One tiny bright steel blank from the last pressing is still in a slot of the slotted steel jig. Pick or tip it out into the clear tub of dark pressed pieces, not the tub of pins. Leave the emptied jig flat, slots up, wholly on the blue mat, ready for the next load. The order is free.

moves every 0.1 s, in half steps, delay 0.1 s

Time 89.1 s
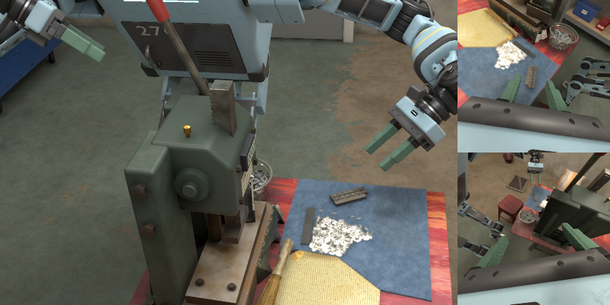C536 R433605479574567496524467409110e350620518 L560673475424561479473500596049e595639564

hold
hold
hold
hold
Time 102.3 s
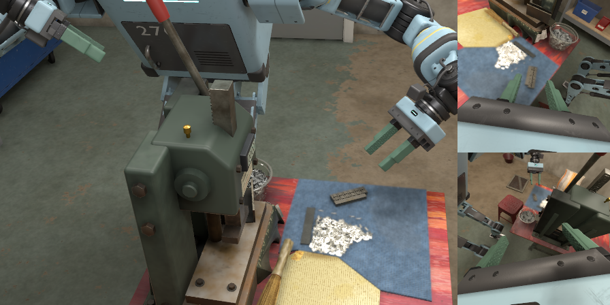C536 R433605479574567496524467409110e350620518 L560673475424561479473500596049e595639564

hold
hold
hold
hold
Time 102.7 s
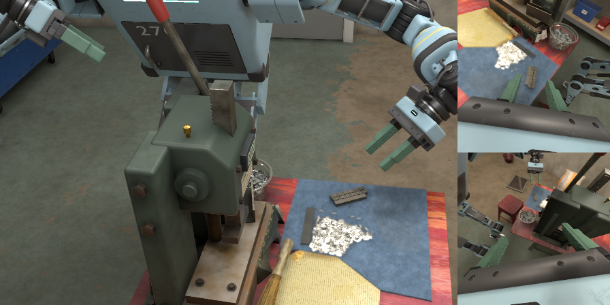C536 R433605479574567496524467409110e350620518 L560673475424561479473500596049e595639564

hold
hold
hold
hold
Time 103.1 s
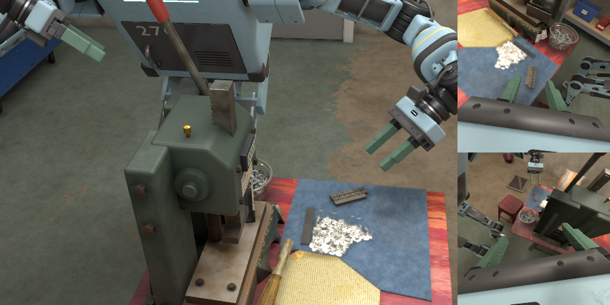C536 R433605479574567496524467409110e350620518 L560673475424561479473500596049e595639564

hold
hold
hold
hold
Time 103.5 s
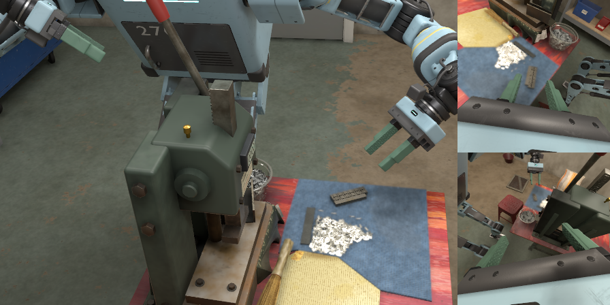C536 R433605479574567496524467409110e350620518 L560673475424561479473500596049e595639564

hold
hold
hold
hold
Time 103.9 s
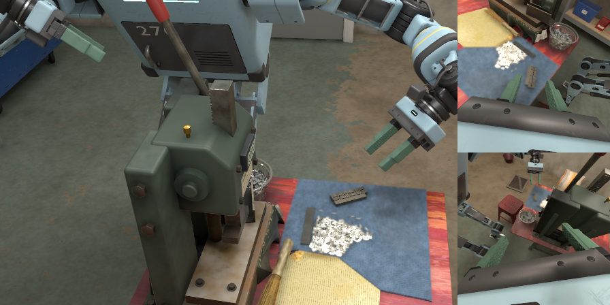C536 R433605479574567496524467409110e350620518 L560673475424561479473500596049e595639564

hold
hold
hold
hold
